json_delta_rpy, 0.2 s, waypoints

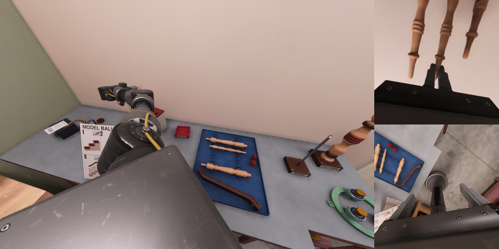R 444 -107 565, 0 0 -100, 0 -100 0, 110. L 188 987 349, 83 50 -26, -52 86 0, 9. Base. Head 60 42. Camera 92 73 758, 37 64 -67, 87 -50 0

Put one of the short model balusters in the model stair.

{"right": {"position": {"x": -0.1, "y": -0.4, "z": 0.0}, "rotation": {"roll": 0.0, "pitch": -0.1, "yaw": 0.0}}, "left": {"position": {"x": -0.5, "y": -0.2, "z": -11.1}, "rotation": {"roll": 0.3, "pitch": 0.2, "yaw": 0.0}, "grip": 0.00}, "base": {"forward": 0.1, "left": 0.0, "turn_left": 0.0}, "head": {"pan": 0.2, "tilt": 0.0}}
